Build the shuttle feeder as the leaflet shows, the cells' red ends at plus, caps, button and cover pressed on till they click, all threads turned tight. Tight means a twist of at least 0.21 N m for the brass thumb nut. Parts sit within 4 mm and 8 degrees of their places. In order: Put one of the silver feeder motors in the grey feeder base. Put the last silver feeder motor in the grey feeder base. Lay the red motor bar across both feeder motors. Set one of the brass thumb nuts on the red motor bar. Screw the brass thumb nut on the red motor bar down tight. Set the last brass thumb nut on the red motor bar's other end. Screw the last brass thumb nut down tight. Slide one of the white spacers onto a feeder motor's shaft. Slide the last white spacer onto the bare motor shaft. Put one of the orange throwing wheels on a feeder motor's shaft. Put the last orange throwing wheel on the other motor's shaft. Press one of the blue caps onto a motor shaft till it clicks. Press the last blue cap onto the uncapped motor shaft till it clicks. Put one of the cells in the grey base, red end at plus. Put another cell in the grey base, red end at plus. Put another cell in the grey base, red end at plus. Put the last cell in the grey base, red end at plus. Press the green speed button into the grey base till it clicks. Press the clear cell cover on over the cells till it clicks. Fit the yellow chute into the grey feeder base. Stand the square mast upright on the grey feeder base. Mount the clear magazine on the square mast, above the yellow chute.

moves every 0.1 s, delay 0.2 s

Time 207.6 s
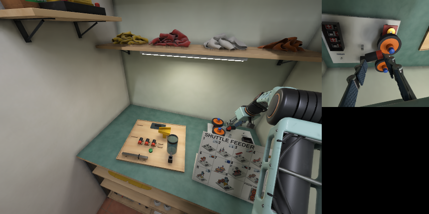C534 R624638398501591541400500502049e576539304

R550515501505513498500
R549521501504511498500
R543527502503508499500
R534533502502505499500
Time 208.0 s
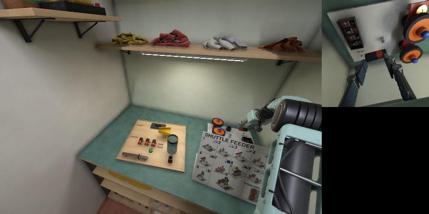C534 R647643398512588546403500525049e584549305

R524537501
R512529500
R503520500
R500509500
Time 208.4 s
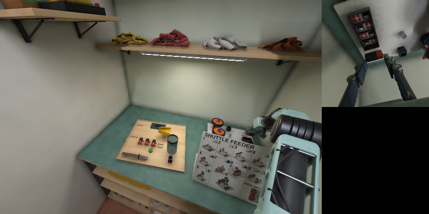C534 R662657399516587547406500533049e593564308

hold
hold
R498504500
R497509501
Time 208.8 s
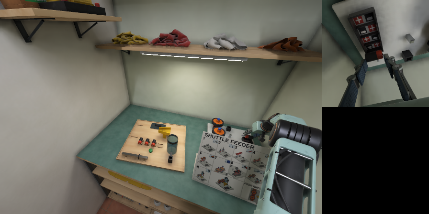C534 R663663398517587547406500533049e594567308

R498510501
R501506500
R501505499
R501506499
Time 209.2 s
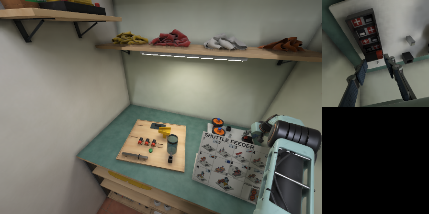C534 R663665399517587547406500533049e594569309

hold
hold
R501502499
R501499499
R500495499499500500500
